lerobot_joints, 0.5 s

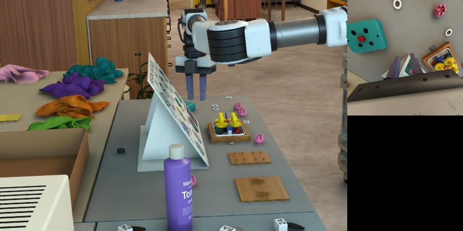R joints 8 84 88 92 96 92 31, 564 -442 77, 0 1 -100, -76 65 1, 27. Torso joints 577. Base. Camera 1008 1079 497, -23 -93 -29, -97 25 -4
{"j1.pos": 7.8, "j2.pos": 83.7, "j3.pos": 88.4, "j4.pos": 92.0, "j5.pos": 96.0, "j6.pos": 92.3, "j7.pos": 30.8, "grip.pos": 25, "t1.pos": 576.9, "forward.pos": 0.0, "left.pos": 0.0, "turn_left.pos": 0.0}

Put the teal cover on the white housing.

{"j1.pos": 27.7, "j2.pos": 84.8, "j3.pos": 88.1, "j4.pos": 58.7, "j5.pos": 95.5, "j6.pos": 89.1, "j7.pos": 48.2, "grip.pos": 25, "t1.pos": 576.9, "forward.pos": -0.1, "left.pos": -0.2, "turn_left.pos": 0.0}
